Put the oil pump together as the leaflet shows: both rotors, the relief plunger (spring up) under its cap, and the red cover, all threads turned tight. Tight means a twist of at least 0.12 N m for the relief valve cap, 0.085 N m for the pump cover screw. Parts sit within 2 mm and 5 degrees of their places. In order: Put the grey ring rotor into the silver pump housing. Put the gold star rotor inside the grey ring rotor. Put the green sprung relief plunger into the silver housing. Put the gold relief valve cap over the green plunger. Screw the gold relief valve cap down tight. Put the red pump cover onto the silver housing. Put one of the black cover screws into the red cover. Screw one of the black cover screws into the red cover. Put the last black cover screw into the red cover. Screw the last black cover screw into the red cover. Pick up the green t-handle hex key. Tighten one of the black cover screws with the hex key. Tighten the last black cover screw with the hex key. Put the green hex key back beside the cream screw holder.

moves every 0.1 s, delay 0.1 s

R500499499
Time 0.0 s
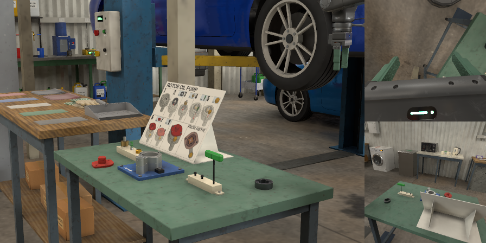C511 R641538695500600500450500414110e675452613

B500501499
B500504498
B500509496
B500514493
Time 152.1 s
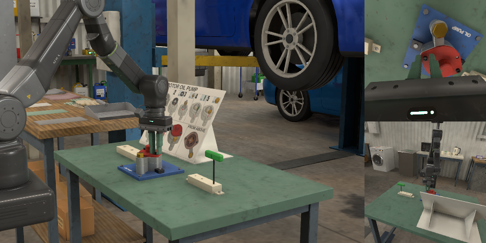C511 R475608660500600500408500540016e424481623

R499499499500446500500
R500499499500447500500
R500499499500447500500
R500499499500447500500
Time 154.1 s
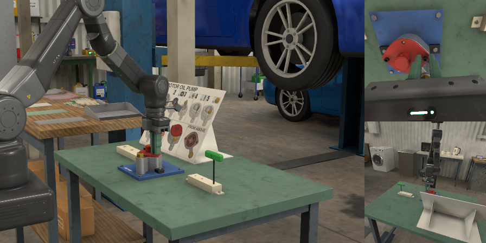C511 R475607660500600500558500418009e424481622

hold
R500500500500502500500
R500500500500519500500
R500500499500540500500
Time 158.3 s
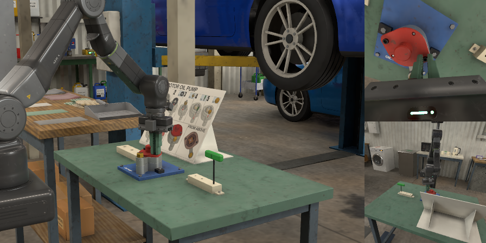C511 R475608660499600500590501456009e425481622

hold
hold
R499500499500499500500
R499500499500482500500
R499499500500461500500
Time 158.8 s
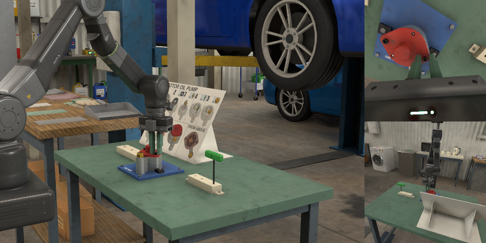C511 R475608660499600500590500457016e425481622

R499499500500450500500
R499499499501447500500
R500499498501446500500
R500499499500447500500
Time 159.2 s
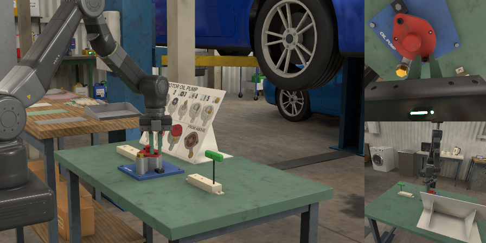C511 R475608660500600500597500523016e424481623

R500500499500447500500
R499500499500447500500
R499499499500447500500
R499499499500447500500
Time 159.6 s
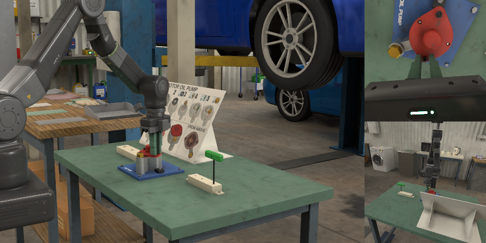C511 R475608660500600500543500590016e424481623

R500499499500447500500
R500499499500446500500
R500499499500446500500
R500499499500447500500
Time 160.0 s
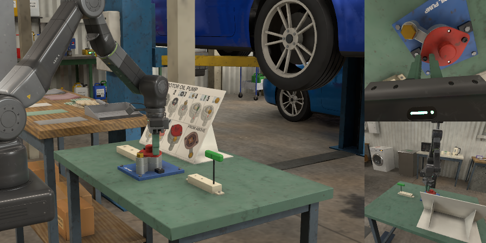C511 R475608660500600500464501593016e424481623

R499499499500447500500
R499499499500447500500
R500500499500447500500
R500500499500447500500
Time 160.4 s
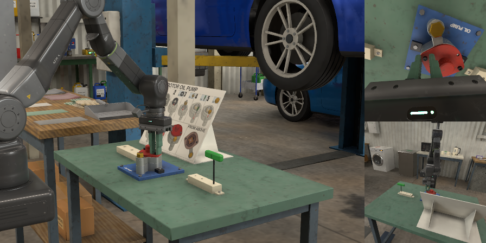C511 R475608660500600500408500540016e424481623

R500499499500447500500
R499499499500447500500
R499499499500447500500
R499499500500447500500
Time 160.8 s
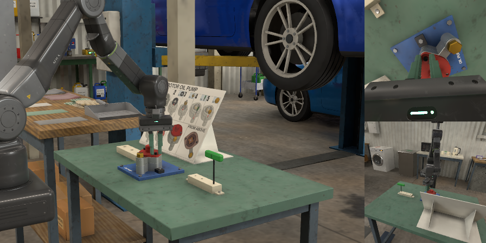C511 R475608660500600500404500472016e424481623

R500499500500447500500
R500500499500446500500
R500500499500446500500
R499499499500447500500
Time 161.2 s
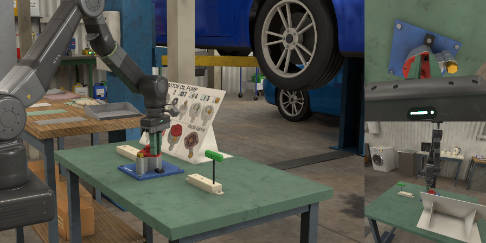C511 R475608660500600500454500411016e424481623

R499499499500447500500
R500499499501448500500
R500499499501457500500
R500499499500469500500
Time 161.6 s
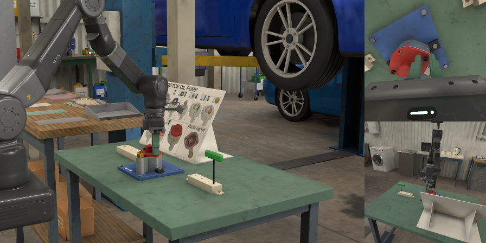C511 R475608660500600500538500408016e424481622

R499499499500483500500
R499499499500494500500
hold
R500499499500500500484
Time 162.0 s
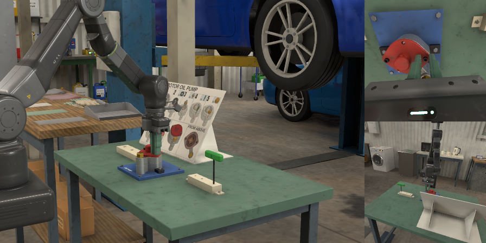C511 R475608660500600500558500418016e424481622

hold
R499500499
hold
hold
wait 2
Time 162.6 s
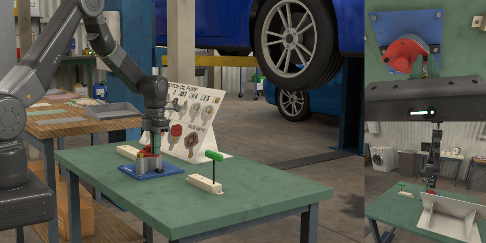C511 R475608660500600500557500418009e424481623

hold
R500499500500502500500
R500499500500519500500
R500499500500540500500
R500499500500552500500
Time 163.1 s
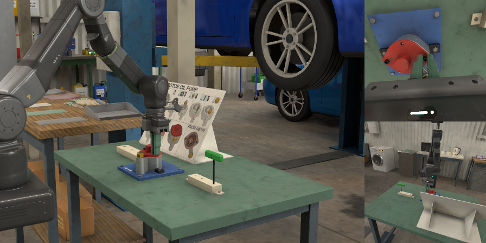C511 R475608660500600500548500412009e424481623

R500499500500555500500
R500499500500556499500
R500499500500556499500
R500499500501555499500
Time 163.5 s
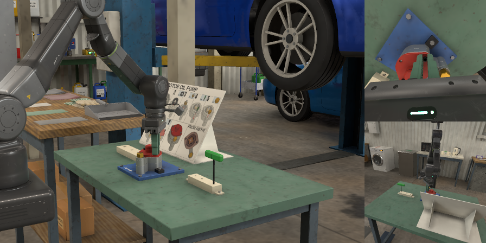C511 R475608660500600499461500408009e424481623

R500499500501555500500
R500499500500556500500
R500499500500556500500
R500499500500556500500
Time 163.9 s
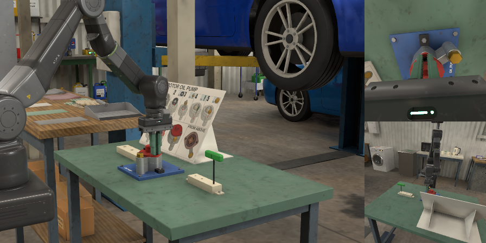C511 R475608660500600499406500466009e424481623

R500499500500555499500
R500499500500555499500
R500499500501556500500
R500499500501556500500
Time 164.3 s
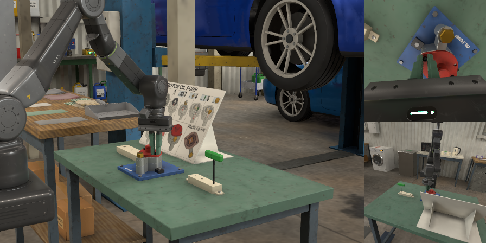C511 R475608660500600499411500546009e424481623

R500499500500555500500
R500499500500555499500
R500499500500556499500
R500499500501556500500
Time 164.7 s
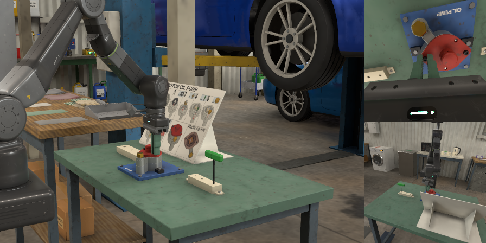C511 R475608660500600499474501596009e424481623

R500499500501555500500
R500499500500555500500
R500499500500555499500
R500499500500555499500
